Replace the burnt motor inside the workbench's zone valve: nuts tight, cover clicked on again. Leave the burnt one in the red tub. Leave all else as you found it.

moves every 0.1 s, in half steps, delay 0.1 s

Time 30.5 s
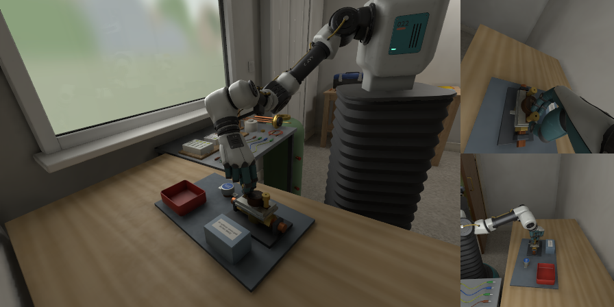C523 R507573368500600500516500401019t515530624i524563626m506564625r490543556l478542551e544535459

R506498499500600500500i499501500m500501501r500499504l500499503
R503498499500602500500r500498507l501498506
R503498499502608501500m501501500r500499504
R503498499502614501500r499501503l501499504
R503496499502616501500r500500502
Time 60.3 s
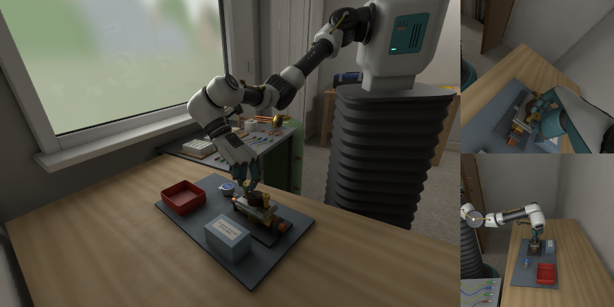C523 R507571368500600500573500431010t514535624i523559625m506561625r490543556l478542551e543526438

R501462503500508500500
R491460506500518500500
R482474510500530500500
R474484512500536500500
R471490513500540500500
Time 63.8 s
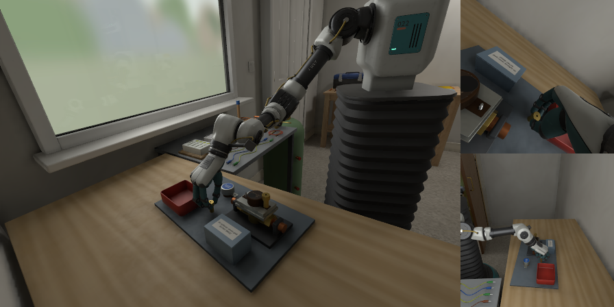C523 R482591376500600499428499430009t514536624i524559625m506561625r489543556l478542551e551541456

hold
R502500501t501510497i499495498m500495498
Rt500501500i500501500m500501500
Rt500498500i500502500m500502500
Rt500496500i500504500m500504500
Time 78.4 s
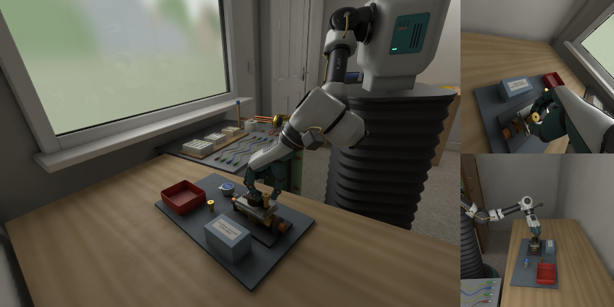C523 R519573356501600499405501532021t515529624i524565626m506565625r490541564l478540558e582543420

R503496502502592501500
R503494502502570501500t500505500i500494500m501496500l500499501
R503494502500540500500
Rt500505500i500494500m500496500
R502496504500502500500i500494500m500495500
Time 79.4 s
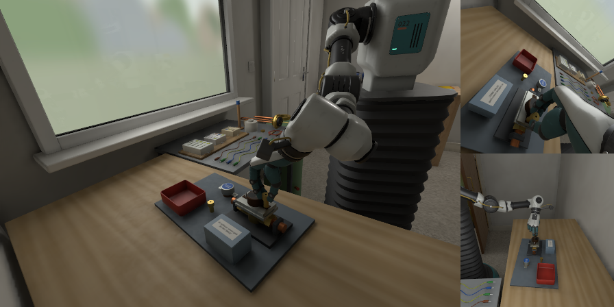C523 R519573356500600500439500579009t515535624i524558625m506560624r490541563l479539557e578525404

R502494504500436500500r500500497
R502494504498414499500i498489496l500500498
R502496504498400499500r500500497l500500498
R501496503499390502500
R501496503499384502500t501519493m500494497r499501497l500501498
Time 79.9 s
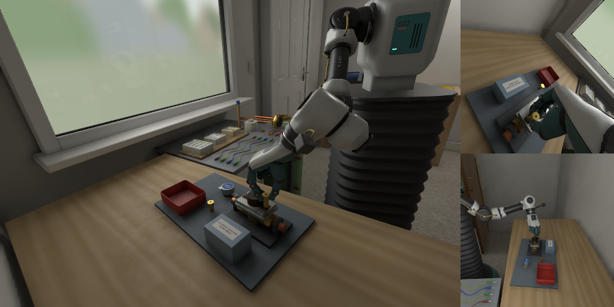C523 R519573356501600500404501527009t515535624i525558625m505559624r491541559l479540554e581540416

R501496503499382502500
R501496503498382499500
R501496503498382499500r500501499l500501499
R501496503498382499500
R501496503498382499500
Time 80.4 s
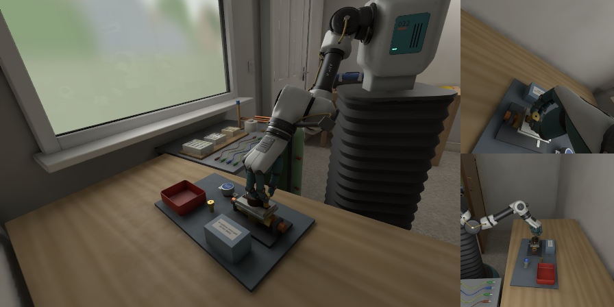C523 R519573356500600501425501434009t515535624i525558625m505558624r490542557l478542552e574550438

R501496503498382499500
R500496500498384499500
R500496500498388499500
R500496500499392497500
R500496500499394497500
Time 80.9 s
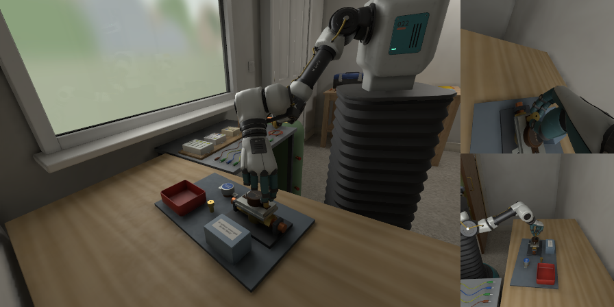C523 R519573356499600501514501401008t515535624i525558625m505559624r490542556l478542551e555542447

R500496500499398497500t500515495i497491497m500495498r500501499
R502494501499430497500t500506498i499497499m500498499
R502494501499476497500t500499500i500501500m500501500r500499500
R502496501500532500500t500497500i501503500m500503500r500499501
R502496501500576500500t500496500i500504500m500504500
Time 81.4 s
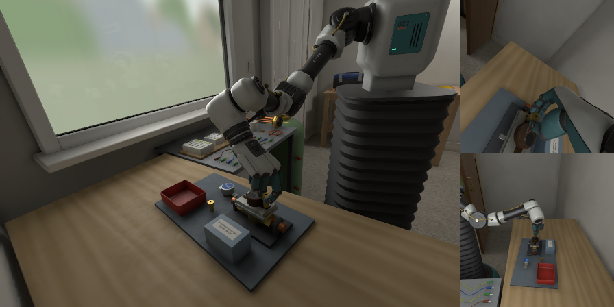C523 R519573356500600500564500423012t515533624i525560626m505560624r490542556l478542551e550531434

R503496502500598500500
R503494502500604500500t500499500m500501500
R504496500500608500500
R506498499500612500500
R506498499500614500500
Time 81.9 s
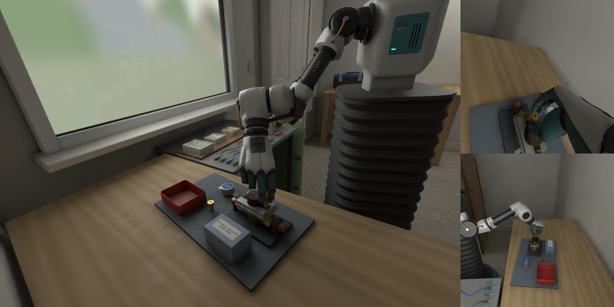C523 R519572357501600500474501403018t515530624i525563626m505563624r490542557l478542551e560546448

R506498499502616501500
R503498499502618501500t500499500i500502500m500501501r500498503l501498502
R503498499502618501500m501501501r500499506l500499502
R503498499502616501500i499501500l500498505
R504498498503616502500t500499500m501501500r500500503l500499504
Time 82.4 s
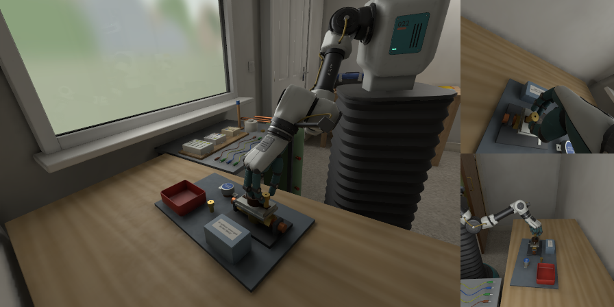C523 R519572356501600499408500460019t515530624i524565626m506564625r490540561l478541553e576550436

R504498498504616500500r500500502
R504496500503618499500r500500502l500500502
R503496502503612499500r500500502
R503494502502600501500r500500502l501500502
R502494501502588501500t500502500i500496500m500497500r500500502
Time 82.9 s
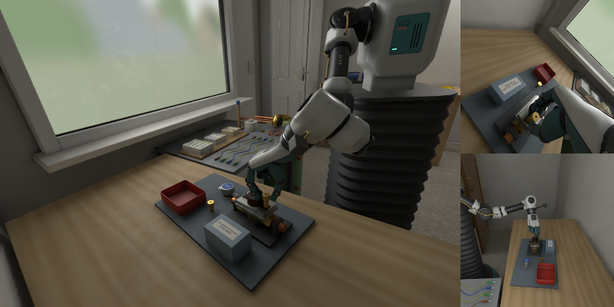C523 R519573356501600500415500553020t515529624i524565626m507565625r490540565l478539558e581538414

R503494502500560500500t500504500i500494500m500495500
R503494502500530500500i500494499
Rt500503501i500494500m500495500
Rt500499500i500498500m500499500
Rt501508497i499495498m499496498r500500498l500500499
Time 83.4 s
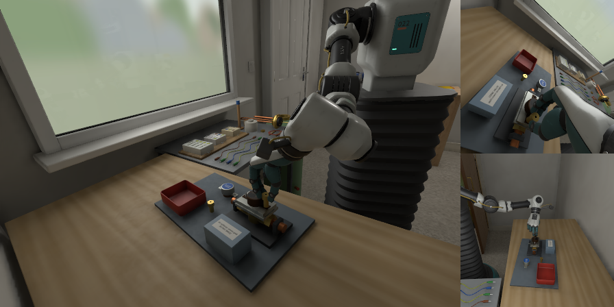C523 R519572356500600500439500579013t515532625i524559626m507560626r490540566l479539559e578525404

R502498501500500500500t502516494i498492496m499493496r500500497l500500497
Rt502519493i498491496m499492496
Rr500500497l501500497
R503496502500488500500i498490497m500492497r500500497
R503496502500458500500r500500497l501501498
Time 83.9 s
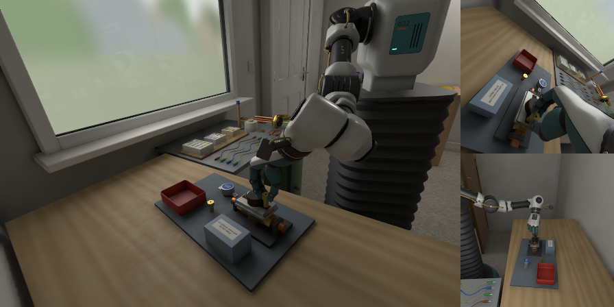C523 R519573356500600500439500579009t515534623i524558625m506559624r490540562l479539556e578525403

R503496502500428500500r500500497l500500498
R503496502498408499500
R503496502498396499500t501517494i498490496m500493497r500501497l500500498
R502496504500388500500
R502496504499382502500
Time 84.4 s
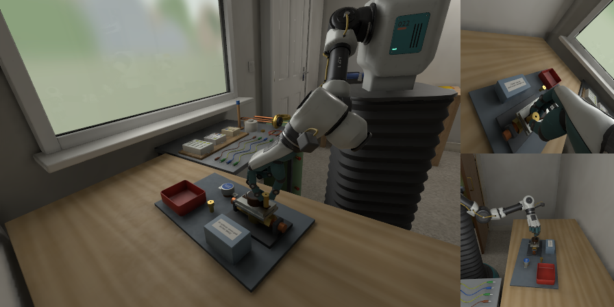C523 R519573356501600500402501521009t516534623i524558625m506558625r491541558l479540553e581541417

R502496504499382502500r499501499l500501499
R501496503500384500500
R501496503500384500500
R501496503498382499500t500517494r500501499l500501499
R501496503499384497500
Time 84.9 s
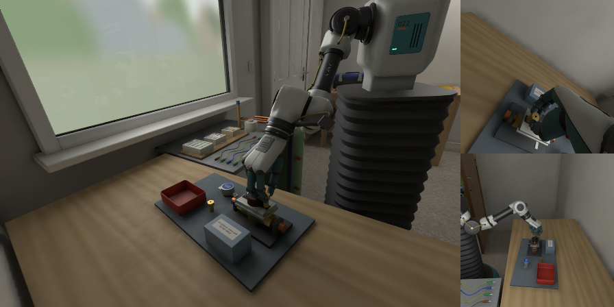C523 R519573356500600501438500422009t516534623i524558625m506558625r490542557l478541551e569550443

R501496503499384497500
R501496503499386497500
R501496503499390497500
R501496503499392497500
R499496502501394498500
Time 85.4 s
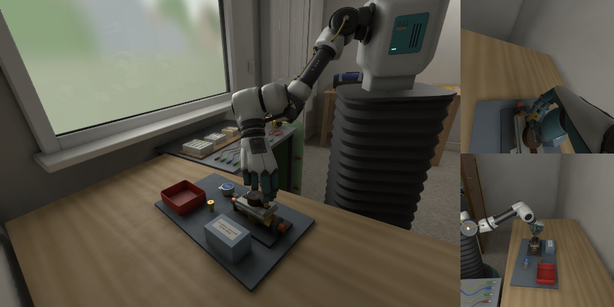C523 R519573356500600501528501404009t515534623i524558625m506559625r490542556l478542551e552539444

R500496500499404497500t500511497i499493498m500495498
R501496498498444499500t500503499i500498499m500499499
R503496499500492500500t500499500i500501500m500502500
R502496501502546501500t499497500i499504500m500504500
R501496503501584498500m500504500
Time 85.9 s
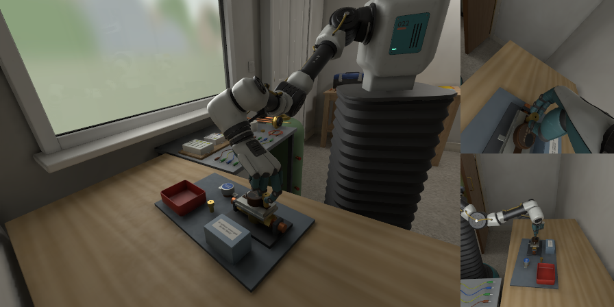C523 R519573356499600500556501417014t516532624i524561626m506560625r490542556l478542551e551533437

R503496502501604498500
R504496500500608500500t500500499i500501500
R506496499500610500500
R506498499500614500500t500499500i500502500m500501500r500498503l500499501
R504498500500616500500t500499501
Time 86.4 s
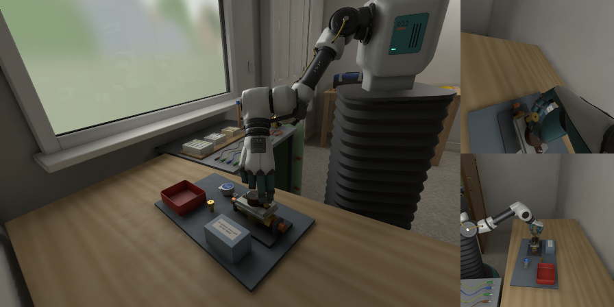C523 R519572356501600500469501405018t515530623i523563626m506563624r490542557l478542551e561546447

R504498500501616503500l500499501
R503496499502616501500r500500502l500500503
R503498499502616501500m500501501r500500503l501499503
R503498499503616499500r500500504
R503498499504618500500t500499500r500500504l501498503
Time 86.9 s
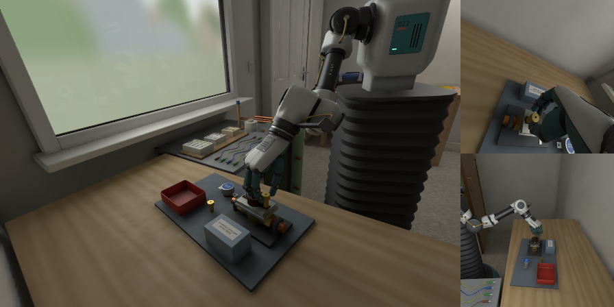C523 R519573356501600499403501475020t515530624i523565626m506565625r490540562l478540555e579549430

R503496499504616500500r500500504l501498503
R503496499504618500500r500500502
R504496500502608501500r500500502l500500502
R504494500502594501500
R503496502502578501500t500504500i500495500m500495500l500501502
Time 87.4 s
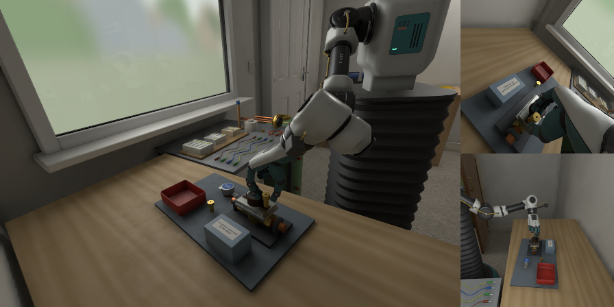C523 R519573355500600500417500556021t515529624i523565626m506565625r490540566l479538558e581536412

R502494501500552500500
R502494504500524500500i500494500m500499500
Rt500504500i500494500
Ri500496500
Rt500502499i500497499m500497499
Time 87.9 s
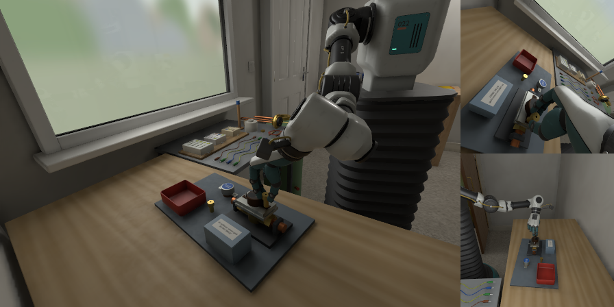C523 R519572356500600500439500579012t515533624i524558626m506562626r490540566l479539560e578524403

Rt500508498i499495498m500494498r500500498l500500498
Rt501514495i498491496m500491496r500500497
R503496499500482500500i498492497m500493497r500500497l501500497
R504496500500452500500t501512496r500500497
R503496502500424500500t501512496r500500497l501501497
R503496502498404499500t502514495i498491497m499492497r500500497
R503496502498392499500m499493497r500500497l500500498
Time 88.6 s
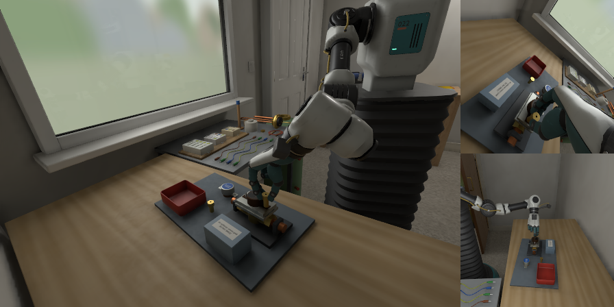C523 R519573356501600501419500559010t515534624i524558626m506561625r490540562l479539556e580533409

R502496504499386502500t501512496i499492497m500494498r500500497l500500498
R501496503499384502500t501514495i499491496m500493497l500500498
R501496503500382500500t501516494i498490496m500493497r500501498l500501498
R501496503500384500500t501518494
R501496503500382500500r499501499l500501499
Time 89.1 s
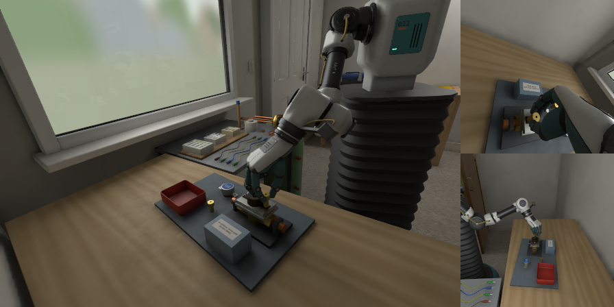C523 R519573356501600501405501468009t516534624i524557625m506560625r490540558l479540552e579549431

R501496503498384499500r499501499l500501499
R499496502498382499500
R499496502498382499500
R499496502499386497500t501518493r500501499
R498496499499390497500
